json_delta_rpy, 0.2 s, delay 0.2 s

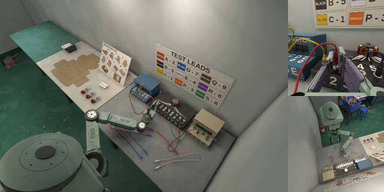R 858 93 98, 97 25 -1, 25 -97 0, 10. Base. Camera 262 -396 1122, 44 46 -77, 69 -73 -4

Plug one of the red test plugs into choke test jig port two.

{"arm": {"position": {"x": -0.2, "y": -0.5, "z": -5.3}, "grip": 0.00}}
